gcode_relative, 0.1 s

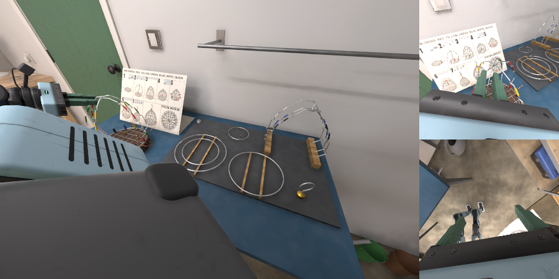R 383 -354 275, -1 0 -100, -1 -100 0, 110. L 117 715 246, 93 14 -33, 3 -95 -31, 13. Base. Head 54 40. Camera 182 69 465, 45 62 -64, 81 -59 0

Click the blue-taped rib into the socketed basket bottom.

T2 G91 G1 X-2.8 Y-0.6 Z1.6
